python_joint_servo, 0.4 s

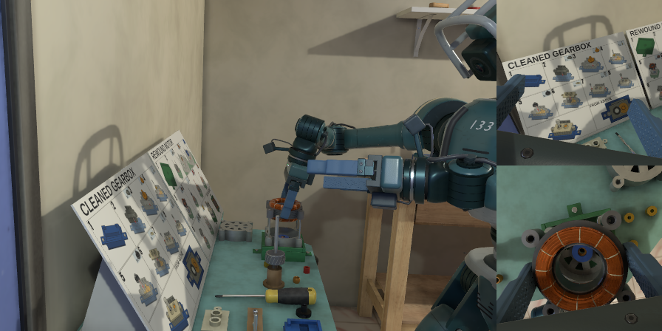R joints 73 46 -69 115 -112 98 70, 461 -186 122, 25 -3 -97, -12 -99 0, 90. L joints 35 84 -35 138 14 -26 -130, 477 219 297, 89 -45 -7, -44 -81 -38, 110. Torso joints 397. Base. Camera 670 921 453, -10 -98 -20, -99 9 4
right.servo_j([1.272, 0.803, -1.206, 2.008, -1.948, 1.711, 1.227])
right.gripper.move(0.090)
left.servo_j([0.606, 1.459, -0.612, 2.408, 0.240, -0.448, -2.268])
left.gripper.move(0.110)
torso.move(0.397)
base.move(0.000, 0.000, 0.000)

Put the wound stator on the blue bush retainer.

right.servo_j([1.252, 0.811, -1.212, 2.010, -1.964, 1.688, 1.225])
right.gripper.move(0.080)
left.servo_j([0.605, 1.460, -0.611, 2.409, 0.238, -0.448, -2.265])
